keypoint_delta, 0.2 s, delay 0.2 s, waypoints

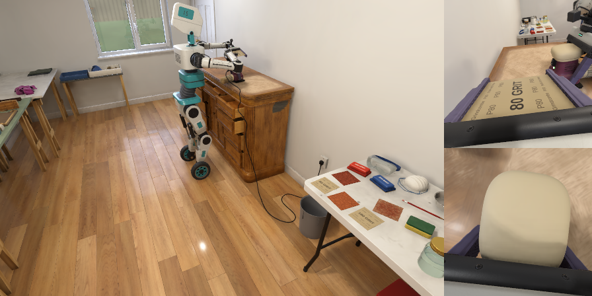R 114 691 2464, 29 93 20, 56 0 -83, 98. L 174 547 2700, 50 31 -81, -85 0 -52, 111. Base. Camera 1669, -2 52 86, 100 4 0

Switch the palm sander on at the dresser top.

R481502512531499489483501486 L500498499509503507490503495 B500500501
